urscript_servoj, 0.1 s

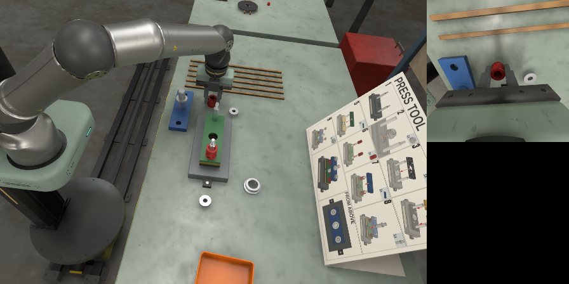R joints 16 45 60 90 -41 69 -38, 554 214 21, 0 0 -100, 100 0 0, 29. Torso joints 405. Base. Camera 558 -448 649, 2 61 -79, 99 9 9
servoj([0.2710, 0.7936, 1.0428, 1.5724, -0.7205, 1.1992, -0.6587])
rq_move(188)
set_torso([0.405])
set_base([0.000, 0.000, 0.0000])

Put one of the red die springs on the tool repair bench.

servoj([0.2722, 0.7929, 1.0440, 1.5720, -0.7194, 1.2000, -0.6599])
rq_move(211)
